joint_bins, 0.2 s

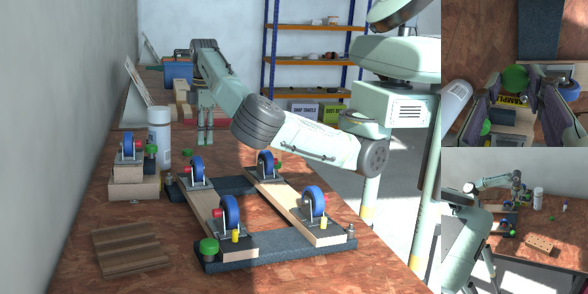R joints -29 108 68 103 -114 -106 -91, 622 -200 157, 0 0 -100, -17 99 0, 37. Torso joints 614. Base. Camera 740 981 513, -14 -94 -31, -99 13 3

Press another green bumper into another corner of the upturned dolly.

127 128 134 104 138 125 153 60 129 128 128 128
